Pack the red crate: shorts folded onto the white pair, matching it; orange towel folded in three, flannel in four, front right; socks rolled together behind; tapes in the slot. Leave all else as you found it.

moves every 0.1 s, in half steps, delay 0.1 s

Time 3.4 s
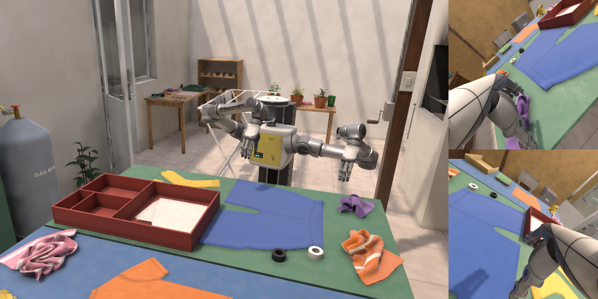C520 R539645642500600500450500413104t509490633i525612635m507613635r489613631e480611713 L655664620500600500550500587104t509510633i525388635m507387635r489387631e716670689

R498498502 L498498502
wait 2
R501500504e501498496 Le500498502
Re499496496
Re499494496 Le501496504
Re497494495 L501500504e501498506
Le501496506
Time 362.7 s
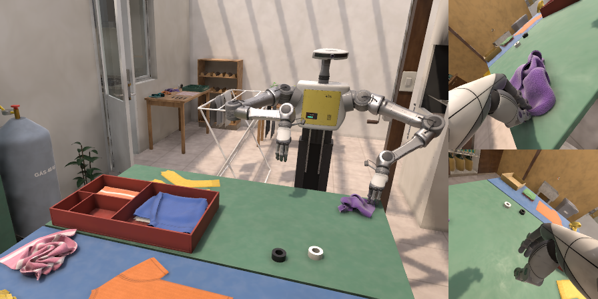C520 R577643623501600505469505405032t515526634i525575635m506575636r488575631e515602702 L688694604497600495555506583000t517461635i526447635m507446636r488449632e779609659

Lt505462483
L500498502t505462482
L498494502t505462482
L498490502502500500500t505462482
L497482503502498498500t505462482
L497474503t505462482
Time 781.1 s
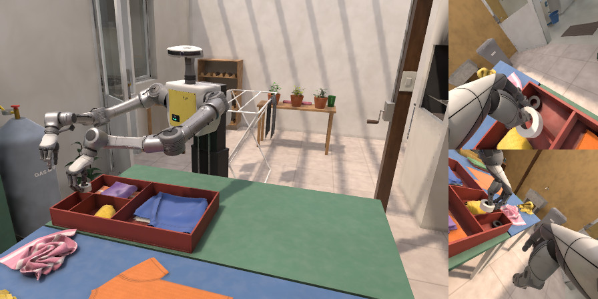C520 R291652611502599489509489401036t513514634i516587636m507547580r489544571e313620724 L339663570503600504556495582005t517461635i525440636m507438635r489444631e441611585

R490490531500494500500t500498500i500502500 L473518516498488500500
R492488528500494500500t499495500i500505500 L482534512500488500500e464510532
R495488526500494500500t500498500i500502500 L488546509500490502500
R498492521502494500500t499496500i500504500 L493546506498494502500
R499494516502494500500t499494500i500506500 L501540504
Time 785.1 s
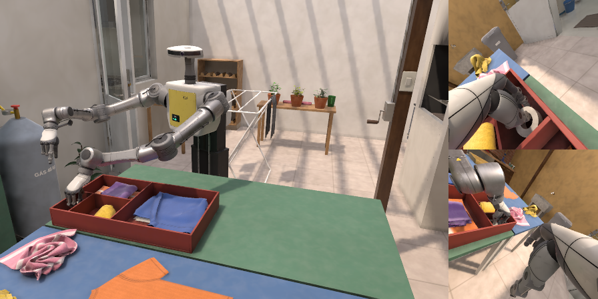C520 R288649621503599490518489402060t510499634i516604636m507547580r489544571e311618730 L333688573503600505546494589005t517461635i525440636m506438636r489444631e433622596

L502508502
L502506502
L504504499
L504504501
L504502501
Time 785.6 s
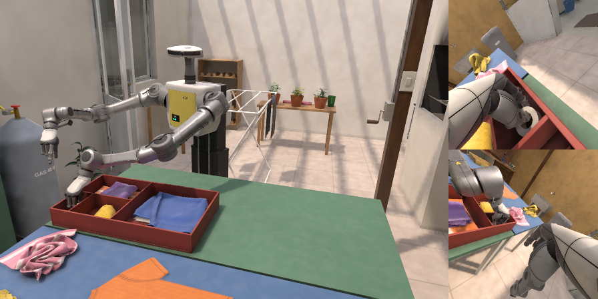C520 R288649621503599490518489402060t510499634i516604636m507547580r489544571e311618730 L333690573503600505546494589005t517461635i525440636m506438636r489444631e433624597

hold
Lt502486495m500505497
hold
hold
L502498502t501492498i499505498m500502499
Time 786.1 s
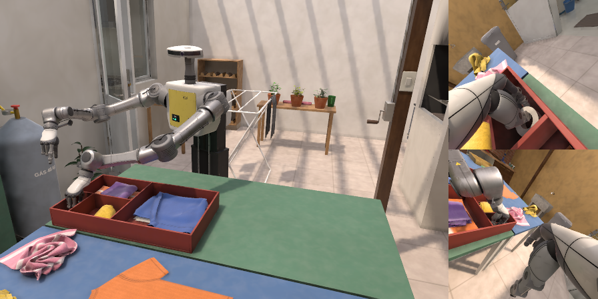C520 R288649621503599490518489402060t510499634i516604636m507547580r489544571e311618730 L333690573503600505546494589005t517461634i525440636m506438635r489444631e433624597

L502500502t500499500i500501500m500500501
Lt500501500i500499500r500499500
Lm500499500
Lt500500499i500499499r500498500
Lt500501500i500499500m500498500r500498500
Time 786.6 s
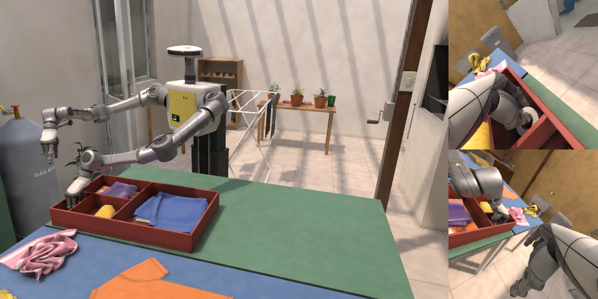C520 R288649621503599490518489402060t510499634i516604636m507547580r489544571e311618730 L333691573503600505546494589009t516463635i525438636m506437636r489443631e433624597

Lt499504500i500495500m500495500r500495500
Lt499505500i500494500r500491500
Lt500503500r500491500
hold
Lt500499500
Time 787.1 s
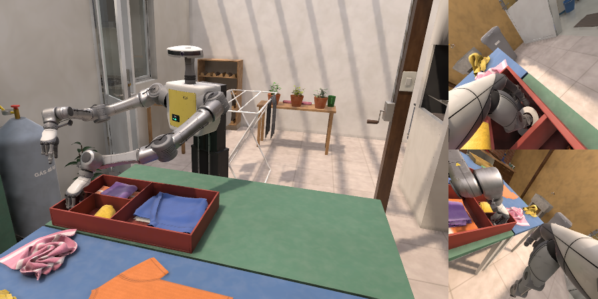C520 R288649621503599490518489402060t510499634i516604636m507547580r489544571e311618730 L333691573503600505546494589019t516467634i525432636m506432636r489432631e433624597

L504492501
L504488499
L504482499500502502500e497486495
L504476501
L504470501
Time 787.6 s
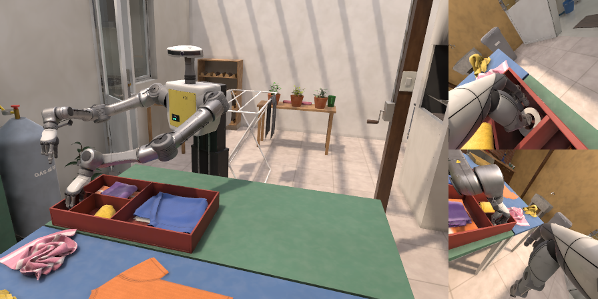C520 R288649620503599490518489402060t510499634i516604636m507547580r489544571e311617730 L333687573502600505547495588018t516466634i525432636m506432636r489432631e434622595

L504466499
L502464500
L502464502
L504464501
L504464501
